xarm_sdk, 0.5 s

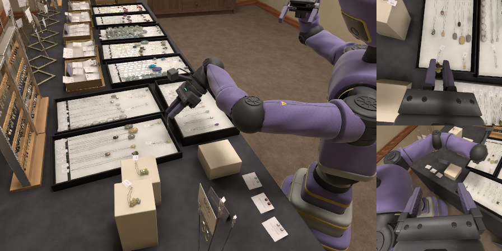R 272 -86 376, 4 90 -44, 99 -8 -8, 68. L 524 188 133, 48 52 -71, 74 -68 0, 13. Camera 216 745 614, 31 -70 -64, -90 -44 4
right.set_servo_cartesian([272.0, -85.6, 376.4, -169.9, -63.4, 76.3])
right.set_gripper_position(850)
left.set_servo_cartesian([524.3, 188.1, 132.8, -179.7, -44.9, 47.2])
left.set_gripper_position(157)

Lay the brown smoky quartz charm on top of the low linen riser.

right.set_servo_cartesian([272.1, -85.6, 376.4, -170.1, -63.4, 76.5])
left.set_servo_cartesian([506.2, 185.1, 127.0, -179.8, -45.0, 47.3])
left.set_gripper_position(3)
